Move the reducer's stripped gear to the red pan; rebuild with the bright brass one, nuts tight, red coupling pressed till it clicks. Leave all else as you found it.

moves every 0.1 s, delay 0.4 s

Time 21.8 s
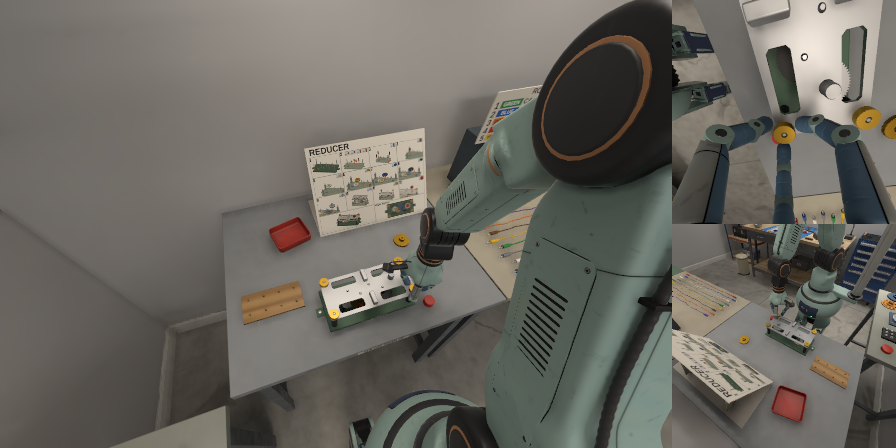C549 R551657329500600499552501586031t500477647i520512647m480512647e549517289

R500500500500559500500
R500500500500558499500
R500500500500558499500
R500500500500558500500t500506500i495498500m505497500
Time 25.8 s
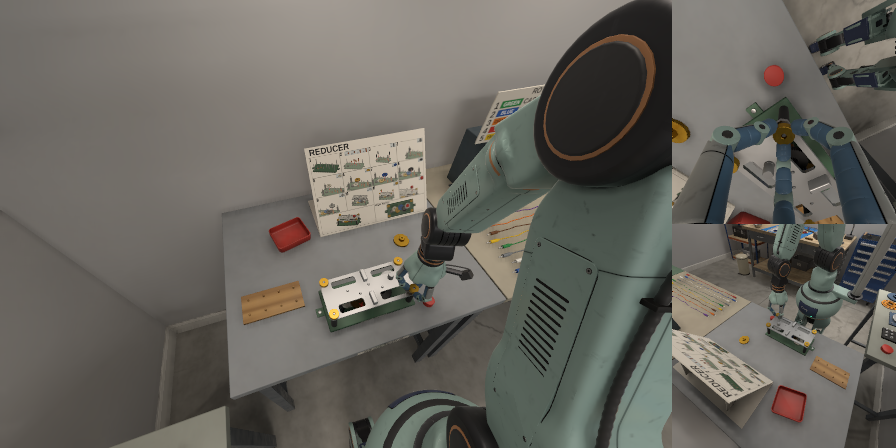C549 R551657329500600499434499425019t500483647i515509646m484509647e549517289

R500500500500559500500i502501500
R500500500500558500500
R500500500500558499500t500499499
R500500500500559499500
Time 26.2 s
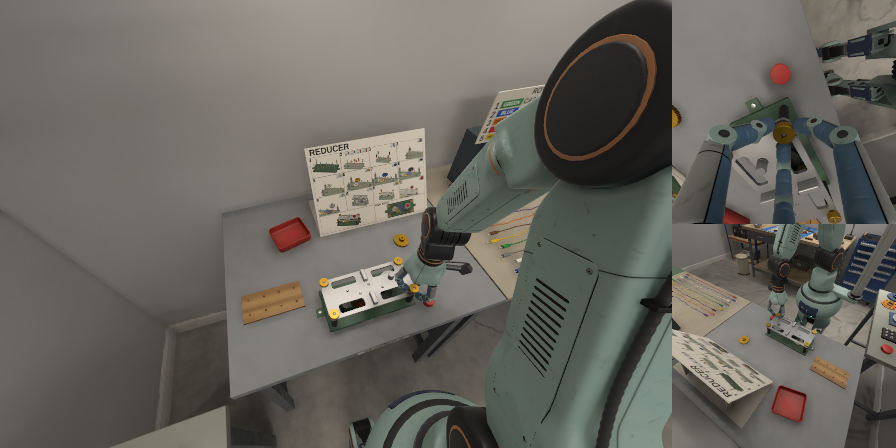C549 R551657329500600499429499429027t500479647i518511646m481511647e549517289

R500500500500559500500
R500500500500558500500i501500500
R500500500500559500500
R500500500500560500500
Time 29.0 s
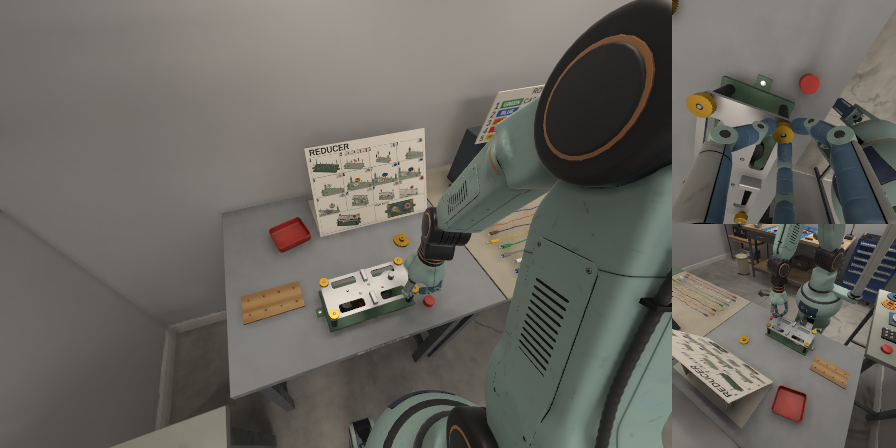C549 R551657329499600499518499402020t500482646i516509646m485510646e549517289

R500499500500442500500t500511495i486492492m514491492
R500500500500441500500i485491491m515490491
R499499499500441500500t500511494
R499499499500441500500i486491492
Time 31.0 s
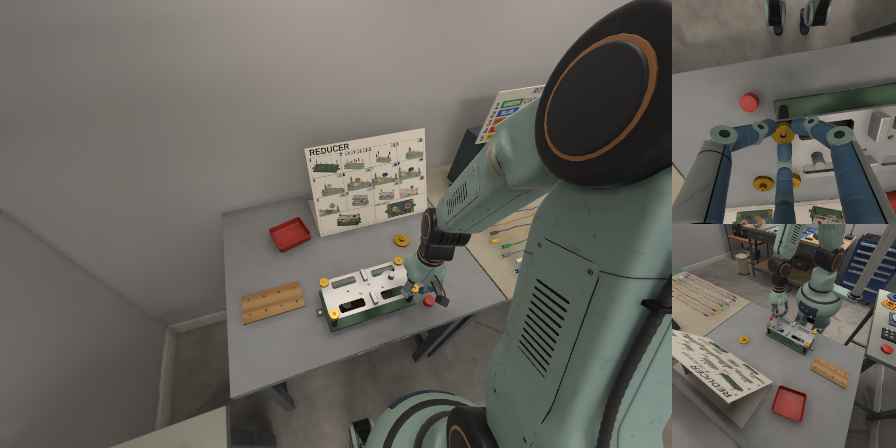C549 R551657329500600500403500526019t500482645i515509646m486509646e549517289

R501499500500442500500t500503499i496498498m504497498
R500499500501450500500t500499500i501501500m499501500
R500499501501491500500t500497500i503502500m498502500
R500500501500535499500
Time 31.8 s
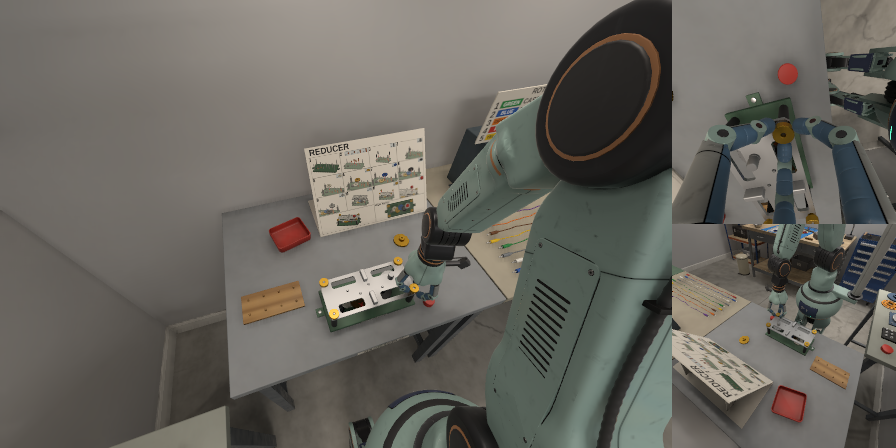C549 R551657329500600500446499416025t500479646i517510646m483511646e549517289

R500500500500559500500t500499501
R500500500500559500500t500499501m498500500
R500500500500559500500t500499501
R500500500500559500500m499500500
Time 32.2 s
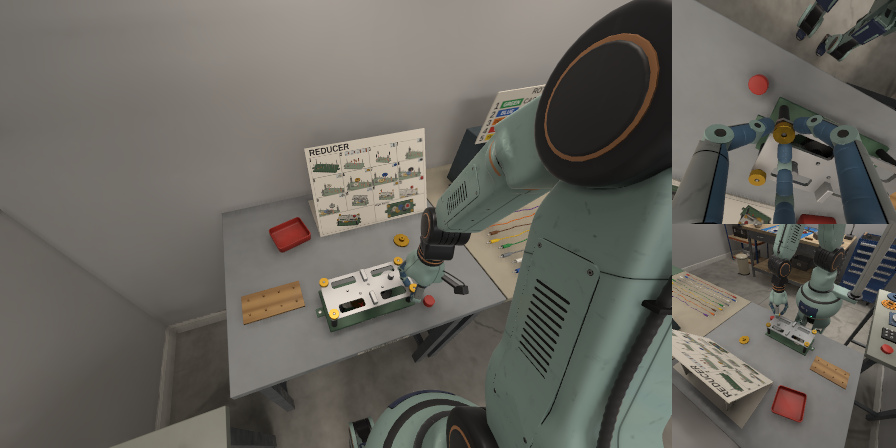C549 R551657329500600500401500488026t500479645i518510646m483511646e549517289

R500500500500559500500
R500500500500559500500
R500500500500558500500
R500500500500558500500
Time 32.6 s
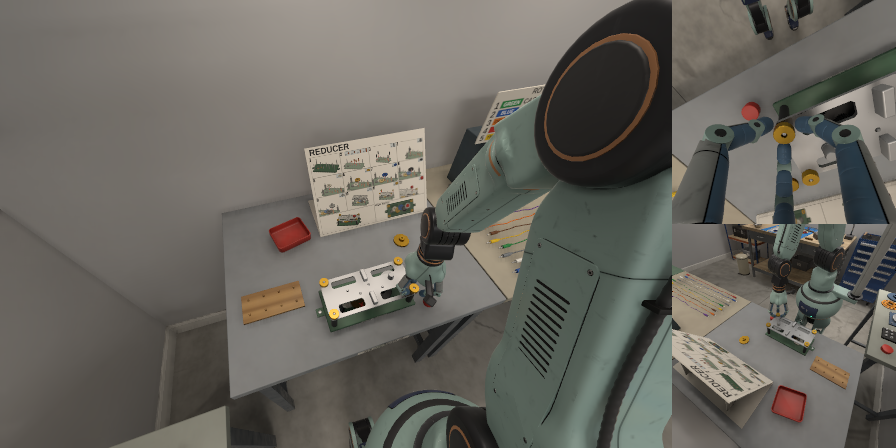C549 R551657329500600499428501570030t500477646i520511646m480512646e549517289

R500500500500559500500
R500500500500559500500
R500500500500558500500
R500500500500559500500
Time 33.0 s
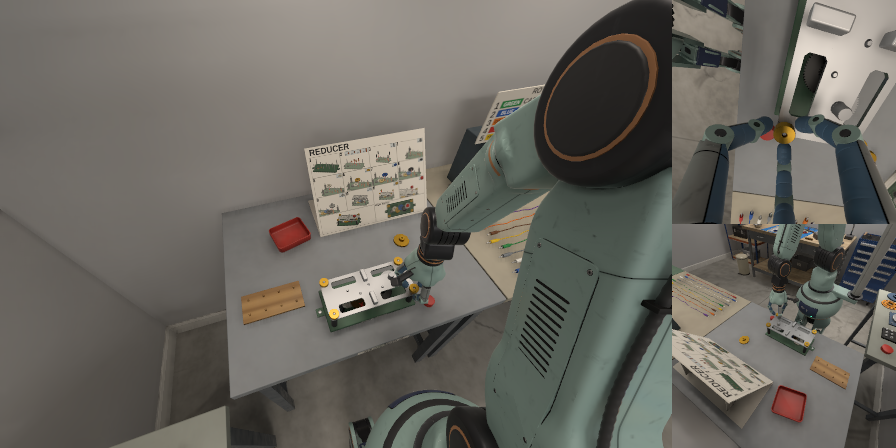C549 R551657329500600499509501600030t500477647i520511646m480512646e549517289

R500500500500559500500
R500500500500558500500
R500500500500559499500
R500500500500559499500
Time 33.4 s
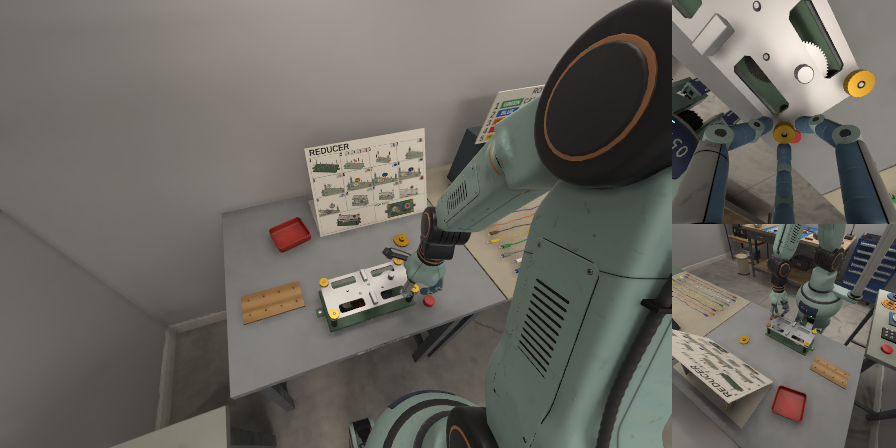C549 R551657329500600499584501554030t500477647i520511646m480512646e549517289

R500500500500559500500
R500500500500558500500t500505500i496498500m504498500
R500500500500558500500
R500500500500554500500t500505500m504498500
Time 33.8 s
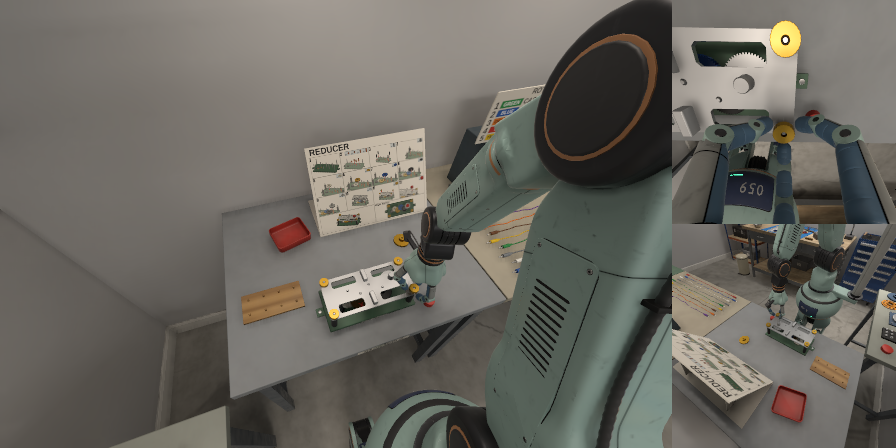C549 R551657329500600499595500469030t500477647i520511646m480512646e549517289

R500500500500535499500t500500499i496498500m504497500
Rt500501500i499500500m500499500
R500500500500501500500t500506497i494497497m505495497
Rt500512496i489494494m511492494
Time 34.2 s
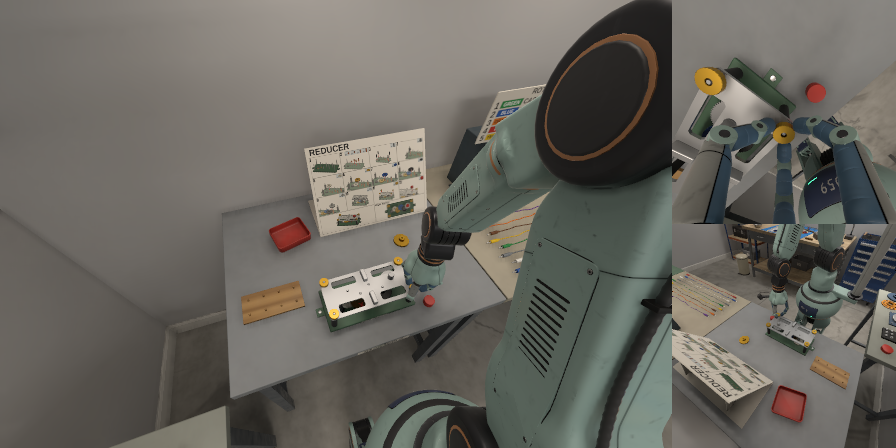C549 R551657329499600499536500407024t500480647i517510646m483510646e549517289

Rt500514493i485491491m515490491
R500500500500496500500m515490491
R500500500500475500500t500513494
R500499500500453500500
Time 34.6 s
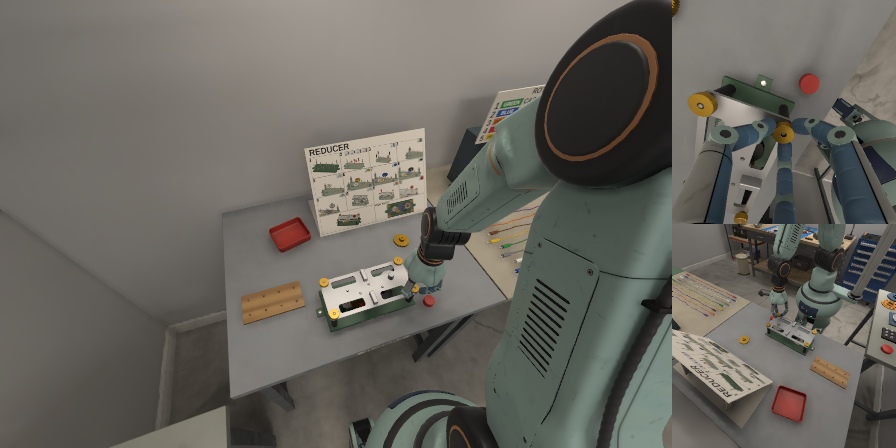C549 R551657329500600499517499401021t500481646i516509646m484510646e549517289

R500499500500444500500m514490492
R500499500500442500500
R500499500500441500500
R500499500500442501500
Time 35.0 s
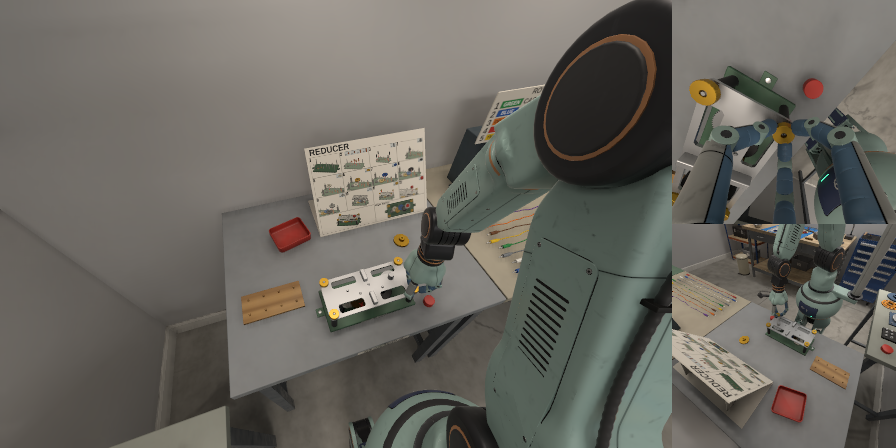C549 R551657329500600499542499409019t500483646i515510645m485510646e549517289

R500499499500441501500i488490493
R500499499500441500500
R500499500500441500500
R500499500500441500500
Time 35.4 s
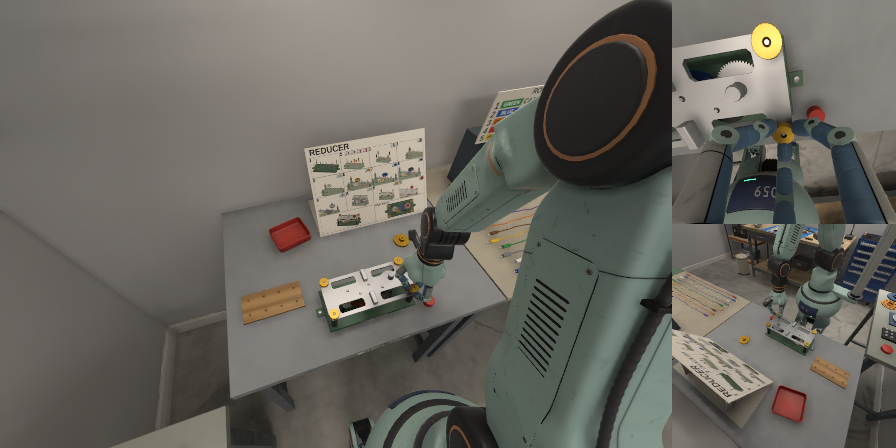C549 R551657329500600499597500475019t500482646i515510645m485510646e549517289

R500499499500441500500
R500500499500442500500
R500500499500442500500m513489492
R500499499500442500500
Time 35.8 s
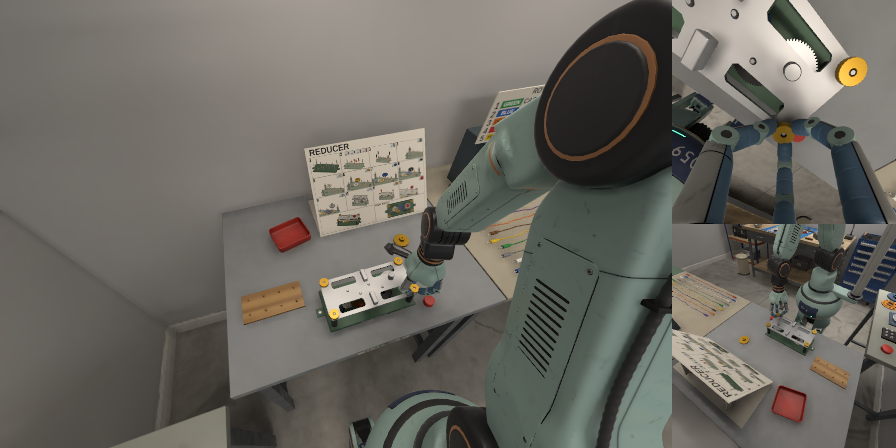C549 R551657329500600499580501560019t500482646i515509646m486510646e549517289

R500499499499441500500
R500499499499441500500
R500500500500442500500
R501499499500441500500
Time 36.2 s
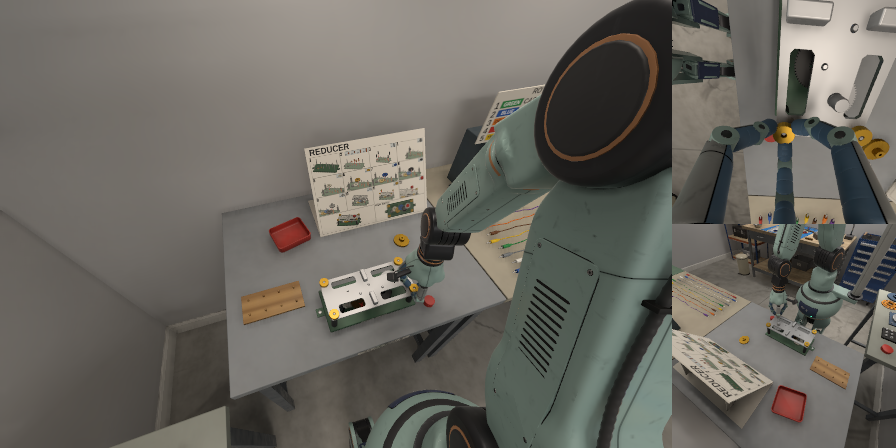C549 R551657329500600500503500600019t500483646i515509646m485510646e549517289

R501499499500441500500
R500500500500441500500i488489492
R500499500500442500500
R501499500500442500500
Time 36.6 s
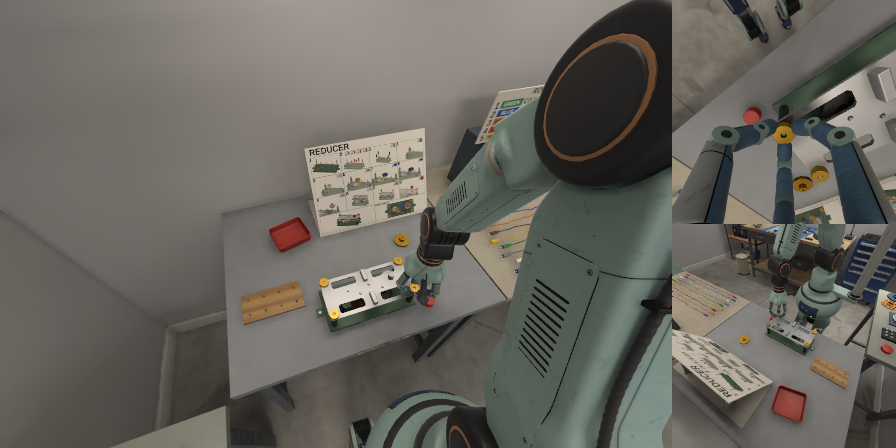C549 R551657329500600499417501556019t500483646i515510646m485510646e549517289

R501500500500441500500
R500500500500441500500t500509496i491491495m511491494
R500499500500442500500t500503498i497497498m504497498
R501499500500449500500t500499500i501501500m499501500
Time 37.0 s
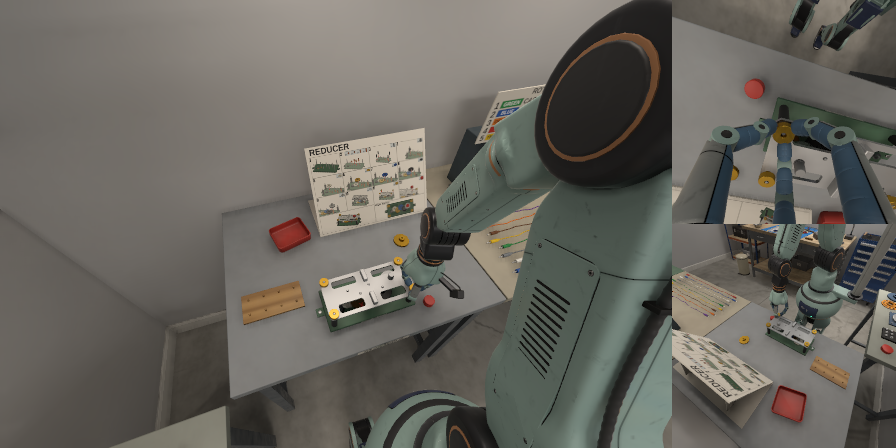C549 R551657329500600500402500482019t500483646i515509645m485509646e549517289

R501500500500489500500t500497500i503502500m497502500
R500500500500533500500t500497500i503502500m497502500
R500500500500553500500
R500500500500556500500i501500500
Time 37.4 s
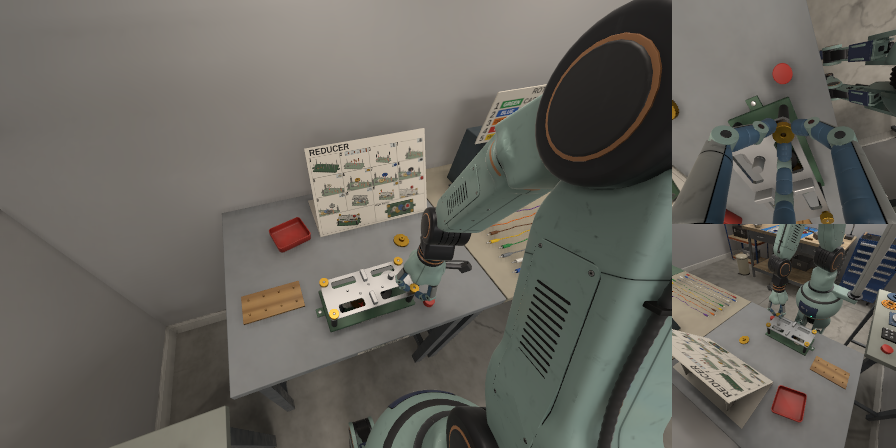C549 R551657329500600500451500413021t500481646i515510646m484509646e549517289

R500500500500556500500t500499500i501500500m499500500
R500500500500556500500t500499500i502500501m499500500
R500500500500557500500t500499500
R500500500500557500500t500499500m499500500
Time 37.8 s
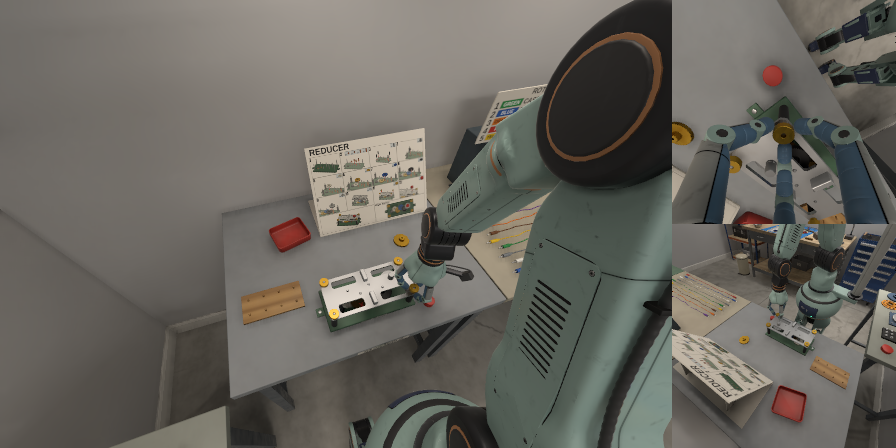C549 R551657329500600500417500444027t500478646i518512646m481512646e549517289

R500500500500556500500
R500500500500556500500
R500500500500556500500
R500500500500556500500
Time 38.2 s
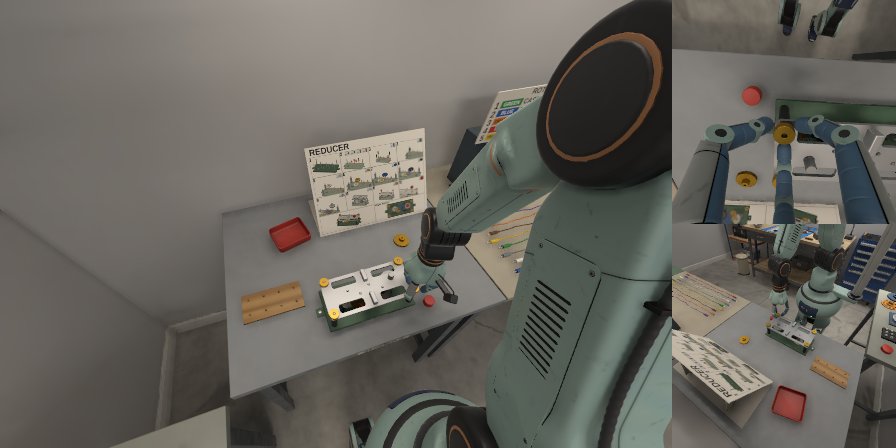C549 R552657329500600500403500526029t500477646i519512646m480512646e549517288

R500500500500555500500
R500500500500556500500
R500500501500557500500
R500500501500557500500t500505500i496497500m504498500
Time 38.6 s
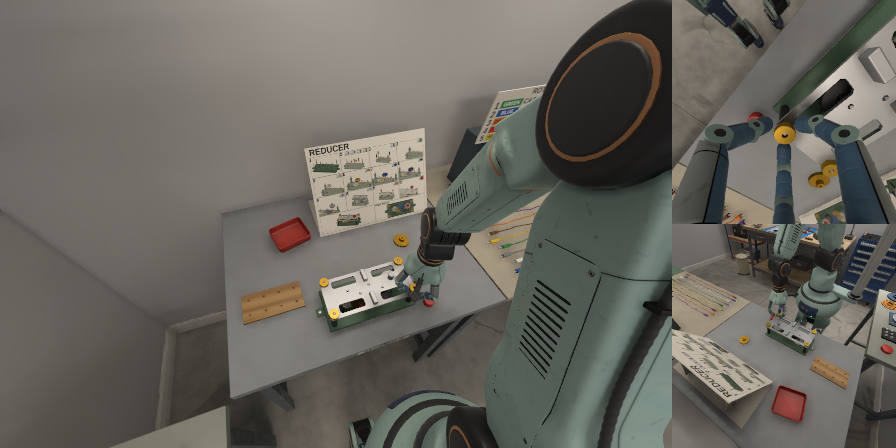C549 R552657329501600500456501590030t500477646i520512647m480512646e549517289

R500500500500556500500
R500500499500553500500t500505500i495497500m504498500
R500500500500532500500t500499500i495497500m504497500
R500500500500510500500t500499500i499500500m504497500
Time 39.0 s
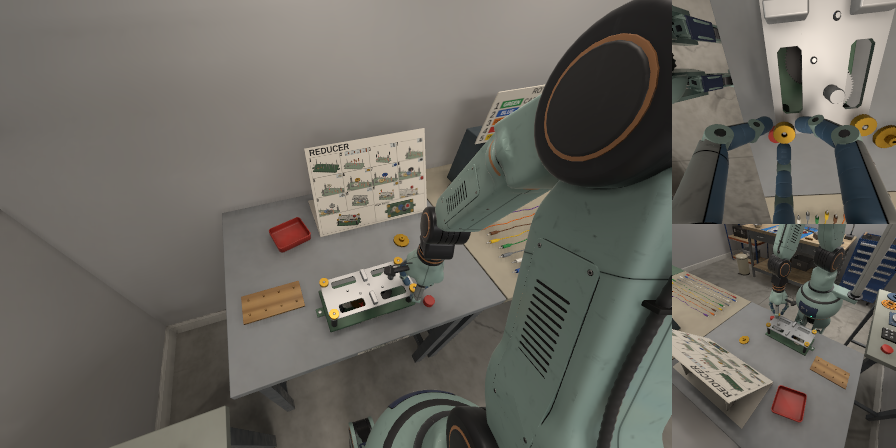C549 R551657329500600499540501592030t500477646i520512647m480512646e549517289

R500500500500502500500t500502499i497500498m501499499
Rt500508497i490497495m507496496
Rt500511496i485494493m512493493
R500500500500496500500
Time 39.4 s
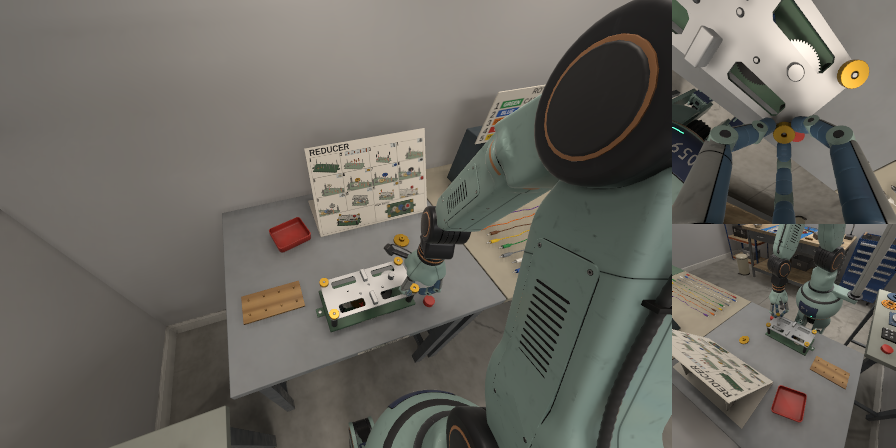C549 R551656329500600499585501553022t500480647i517508648m484509647e549517289

R501499500500476500500
R501499499500455500500i487494494
R500499499500446500500t500510495i486493493m514493493
R500499499500443501500t500511495i484492492m515492492
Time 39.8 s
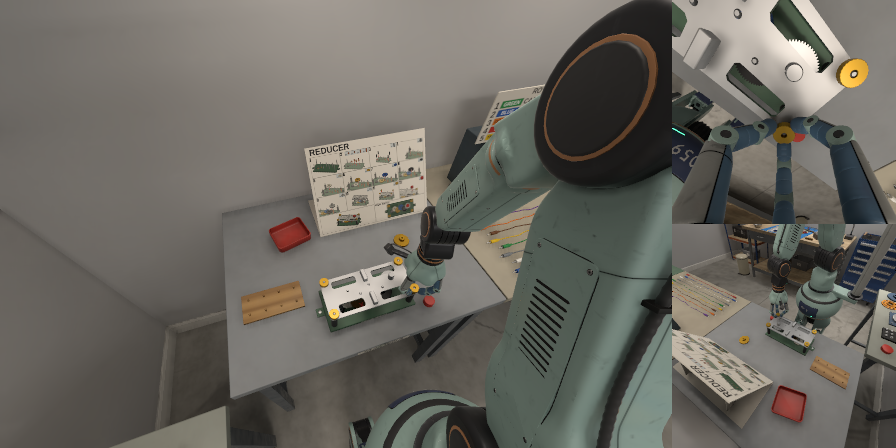C549 R551657329500600499585501553020t500482646i516507647m485509646e549517289

R501499500500443501500t500512494i483491490m517491490
R501499500500444500500
R500498500500444500500m517491491
R500498500500444500500m516491491
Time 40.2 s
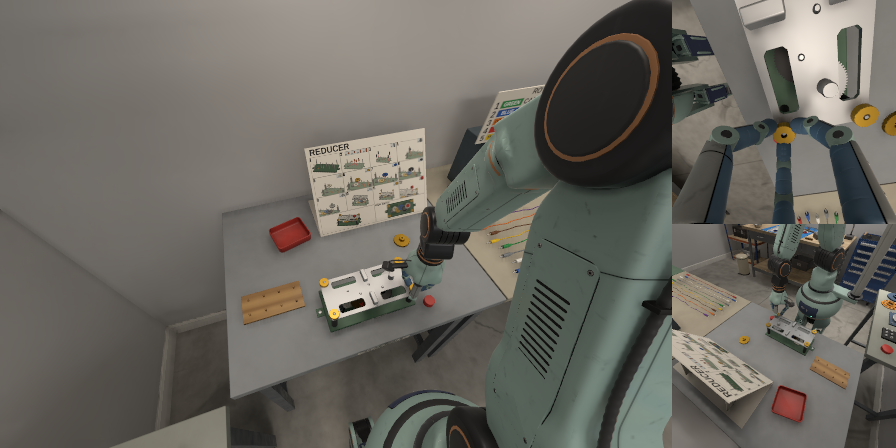C549 R551656329500600499534501594019t500483646i516508647m484509646e549517289

R501498500500443500500
R500498500500443500500
R500498500500444500500
R500498500500445500500
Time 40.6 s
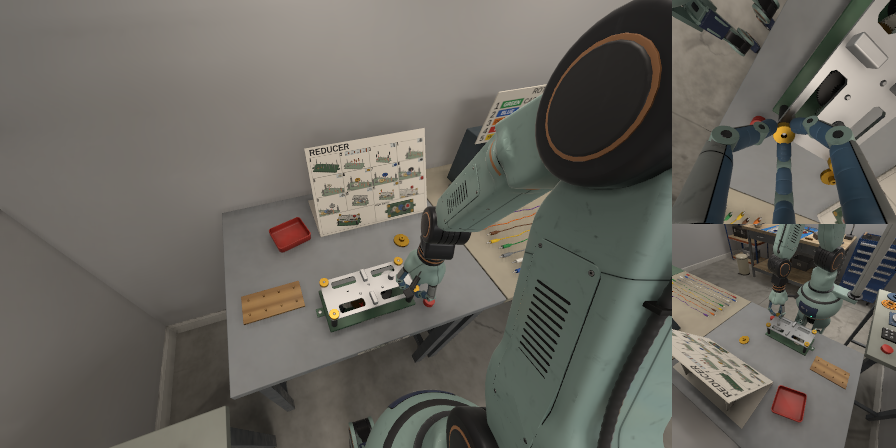C549 R551656329500600499451501587019t500483646i516507646m485509646e549517288

R500498500500444500500
R500497500500444500500
R500497500500444501500
R500498500500444501500
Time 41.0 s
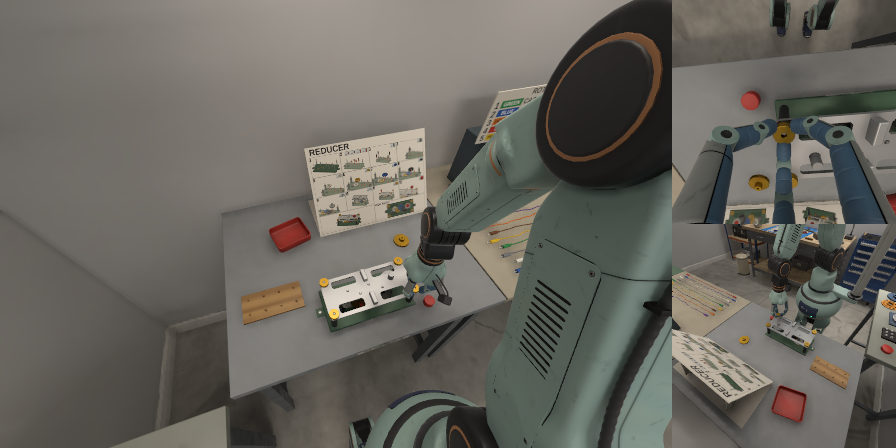C549 R551656329500600499402500520019t500483646i516508646m484509646e549517288

R500500499500443500500
R500500499500448500500i483493491
R500500500500468500500
R500500500500488500500
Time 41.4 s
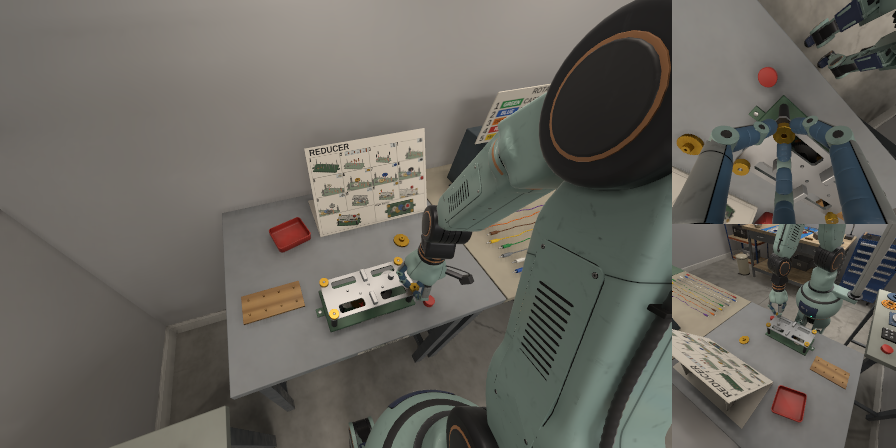C549 R551656329500600499421499439019t500483646i516507646m485509646e549516288

Rt500510496i485494493m514493493
Rt500508497i487495495m512495495
R500498500500502500500m513494494
R501493501500507500500i487495494
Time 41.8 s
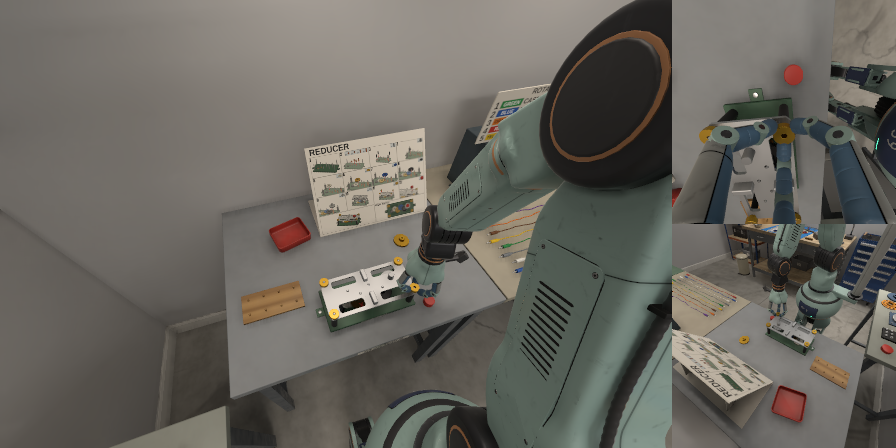C549 R551656329500600499470499405019t500483646i515507646m485509646e549516288

R502487504500515500500
R504483510500531500500
R507482517500544500500
R510488523500549500500t500509495i485494492m514493492
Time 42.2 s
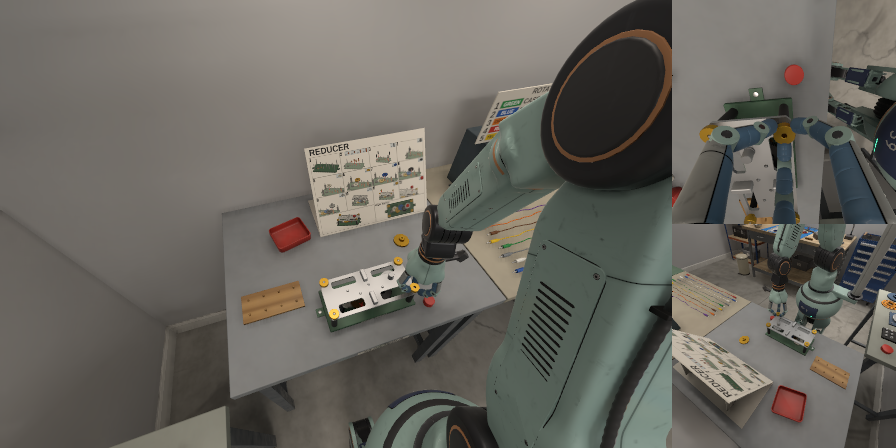C549 R552654329500600499466499406019t500483646i516508647m484510647e549516287

R512495528500551500500t500511495i483493491m516492491
R513503530499551500500t499512494i482492490m517491490
R513510529500551499500
R512517527500550499500
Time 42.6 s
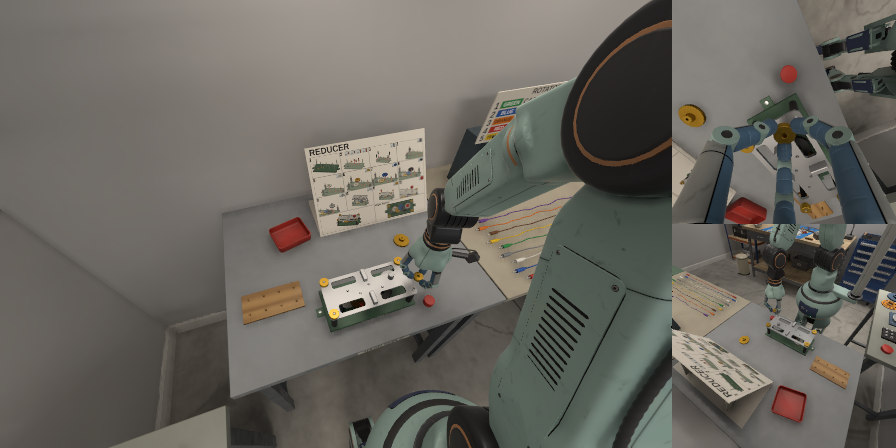C549 R554648335500600500426499433019t500483646i516508647m484510647e550514284

R511522525500551500500m516491491
R510525522501551500500
R508527519501550499500
R506528515500551499500
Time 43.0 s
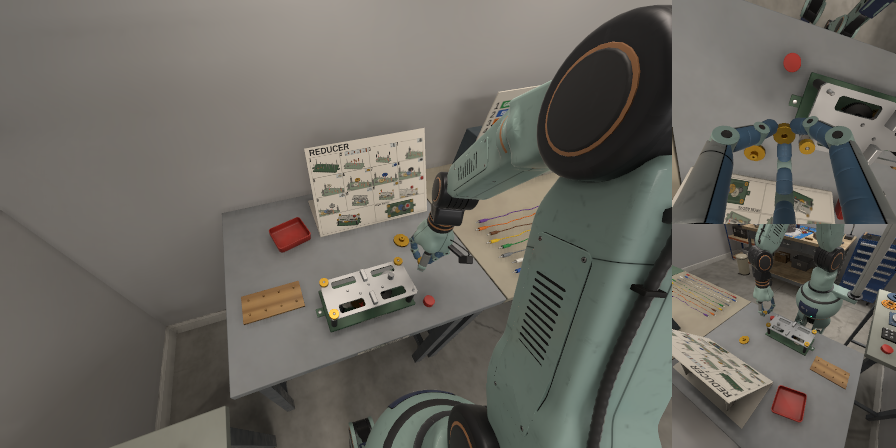C549 R560650347500600499400500505019t500483646i515508647m485510646e552519292

R505528511500551500500
R503524506501550500500
R501520503501547500500
R500517501500531500500
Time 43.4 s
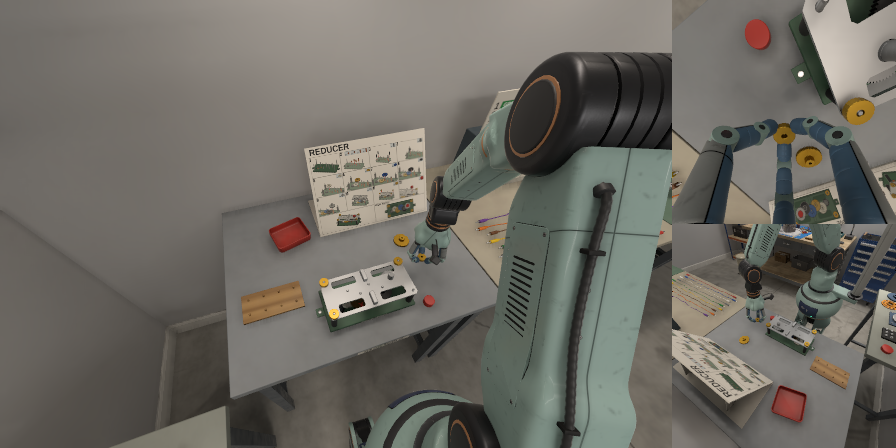C549 R564662356500600499432501573019t500483646i515508647m484509646e555528305

R500514500500512500500t499508496i486495493m513494494
R500507500t500503499i495498498m505498498
R500502500t500499500i501500500m499500500
Rt500497500i503501500m497502500
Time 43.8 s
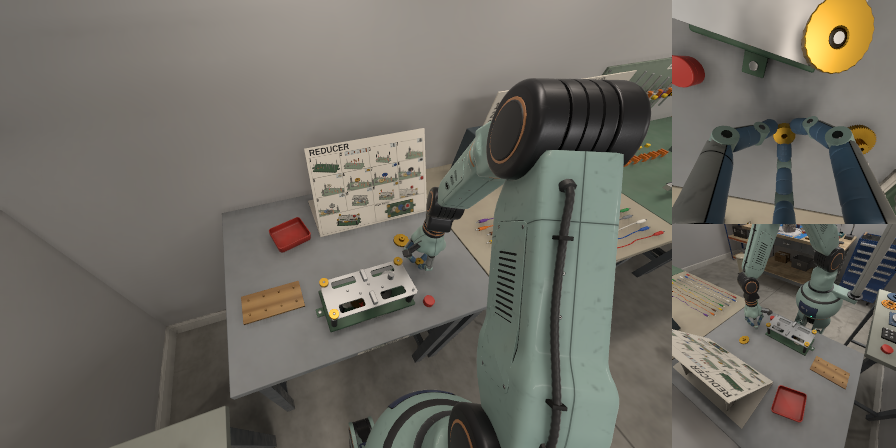C549 R565672359500600499497501600019t500483646i515508647m484509646e557535313

R500501500500500500500t500495500i504502500m496502500
Rt500493500i507505500m495503500
R500500500t500495500i507505500m494503500
Ri506505500m494503500
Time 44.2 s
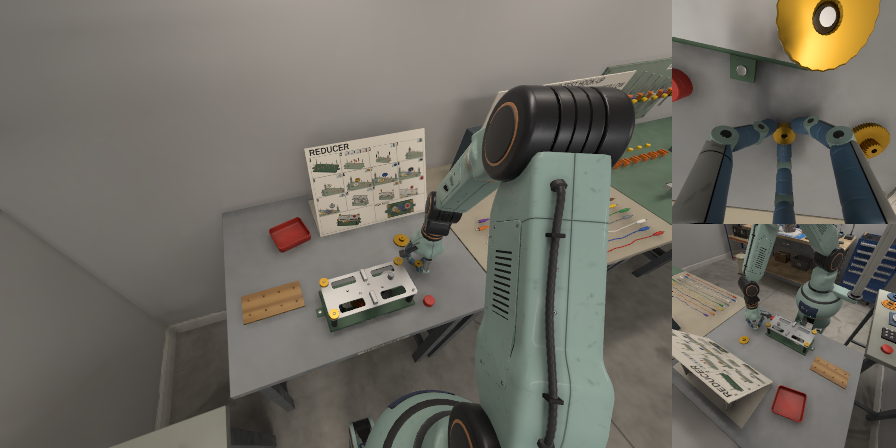C549 R565675359500600499502501600022t500482646i516508647m483510647e557538315

Rm497502500
Ri500501500m500500501
Ri498499500m501499500
hold
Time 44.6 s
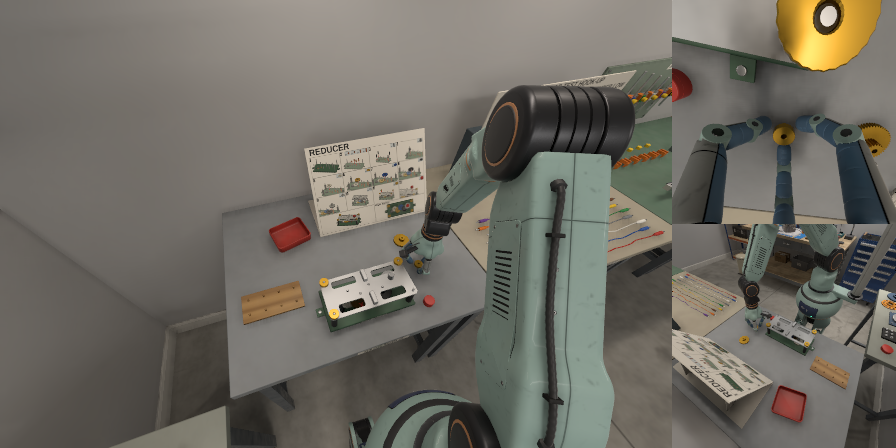C549 R565675359500600499502501600036t500475646i523513646m477513646e557538315

Rm501499500
R500499500
R500492500m501500500
R500486500500504500500m501500500
R498483499500521500500
R496483498500538500500
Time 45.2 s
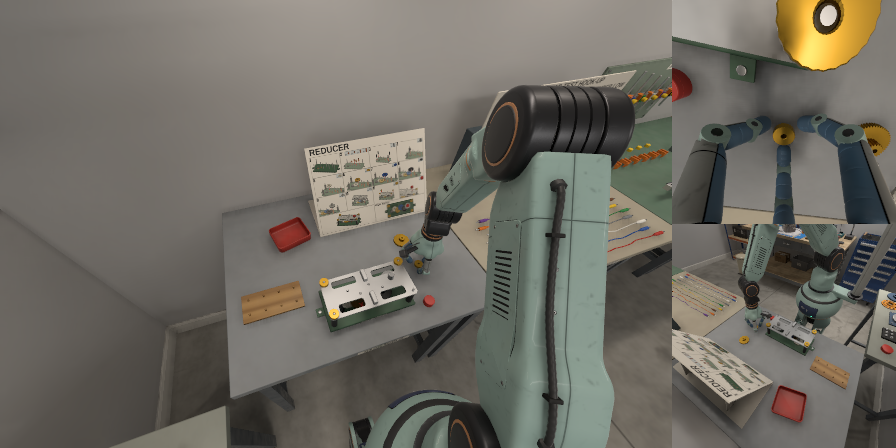C549 R565675359500600499502501600035t500475646i522513646m477513646e557538315

R494482498500546500500
R493480497499548500500
R491478496500549500500
R489478495500549499500
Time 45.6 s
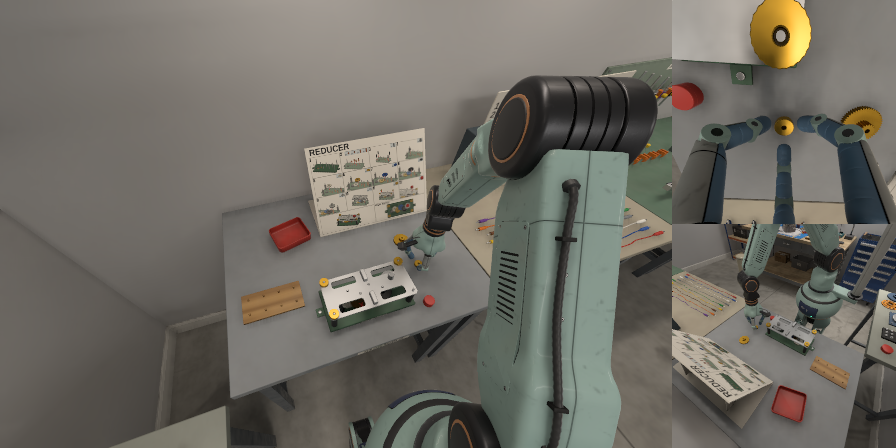C549 R564669359500600499524501597035t500475646i522513646m478513646e556535312

R487480494499549500500
R484482494499549500500
R482484493500549500500
R481487492500549500500
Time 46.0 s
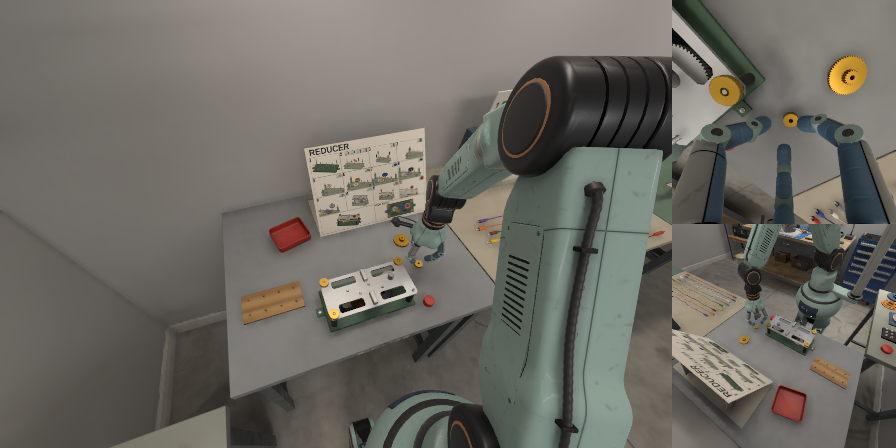C549 R561660357500600500583500556035t500475646i522513646m478513646e554529306

R481492492500549500500
R481497493500549500500
R484502494500549500500
R488505495500547500500
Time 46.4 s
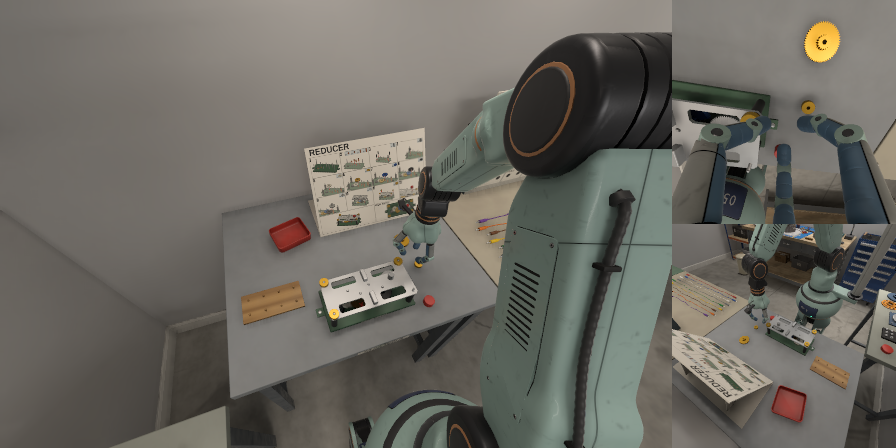C549 R553652354500600499599500485035t500475646i522513646m478513646e550523299

R493508497500540500500
R496511499500532500500t500504500i497498500m504498500
R499513500500518500500
R500513499i497498500m504497500
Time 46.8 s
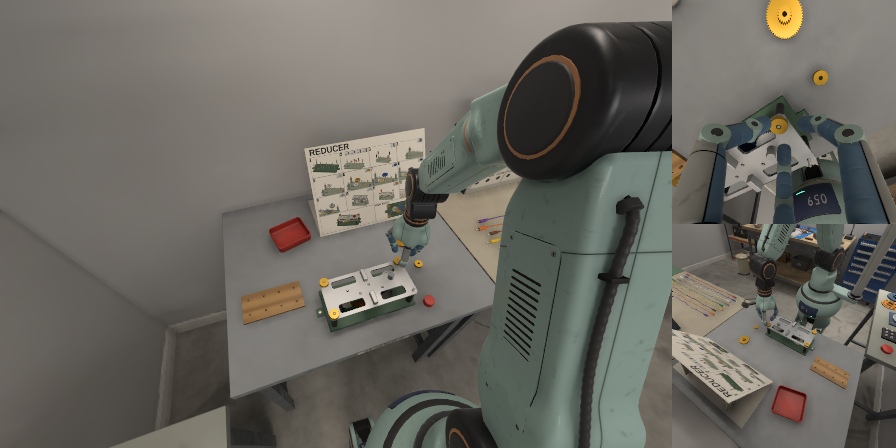C549 R546651352500600499563500422035t500475646i522513646m478513646e547521296

R500508500t500504500i496498500m504497500
R500502500i497498500m504497500
Rt500504500i496498500m504498500
Rt500499500i496498500m501500500
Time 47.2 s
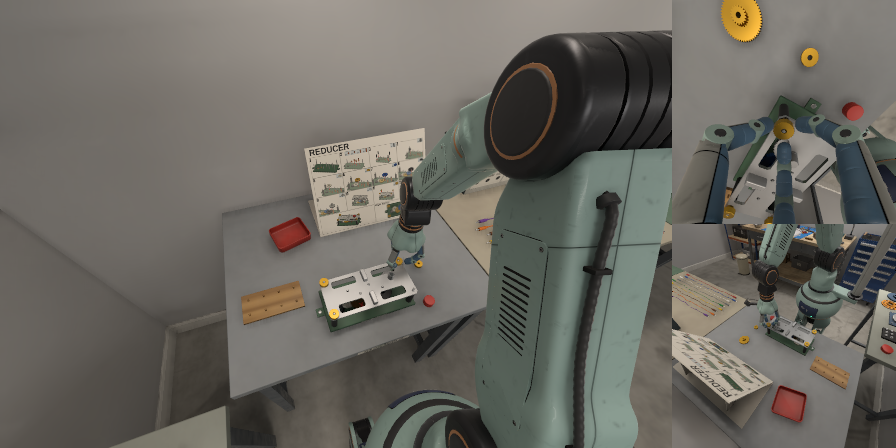C549 R544656351500600499529499404029t500478646i520512646m481511647e546523299

Rt500501500i499500500m502499499
Rt500506498i494496497m508495496
Rt500510496i490494494m513493493
Ri489494494
R500500500500496500500t500510495i488493493m514492492
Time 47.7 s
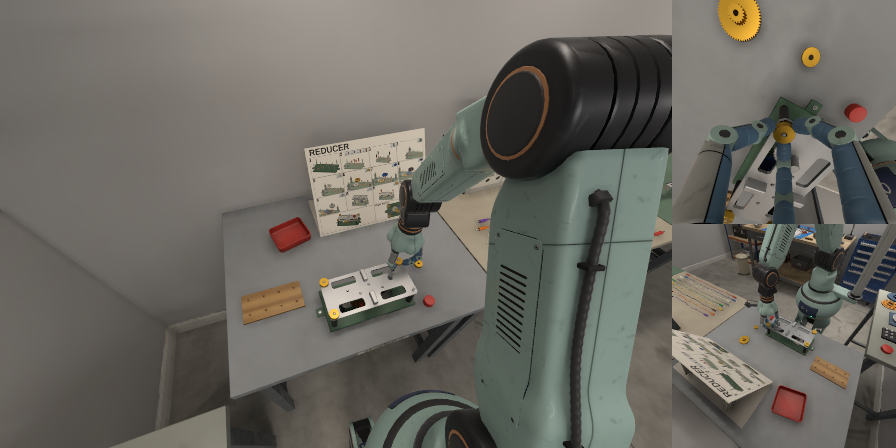C549 R544657351500600500529500404023t500480647i516510647m484509647e546524300

R500500500500476501500t500511495i487492493m515492492
R500499500500454501500
R500499500500444500500t500511495i487491493m516493492
R500500500500441500500t500513494i485490491m518492490
R500499500500441500500t500515493i483488490m520491489
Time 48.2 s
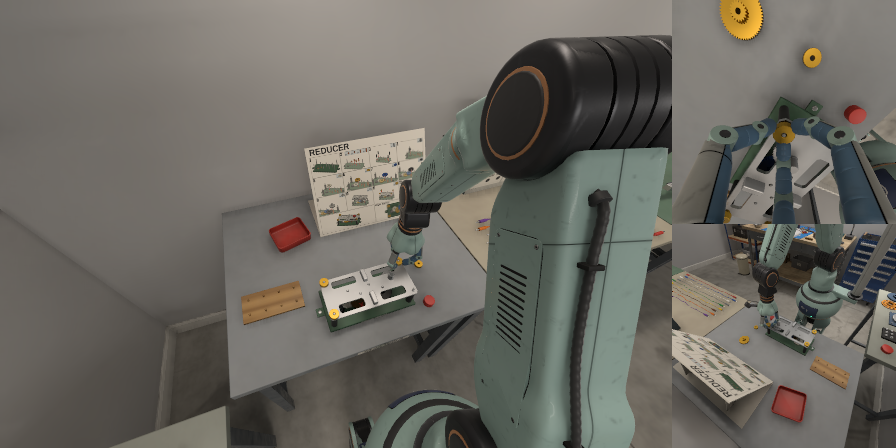C549 R544658351500600499536500407020t500482646i515509646m485508646e546524300

R500499500500442500500t500516492i481487488m522490487
R500499500500441500500
R500499500500442500500
R500499500500442501500
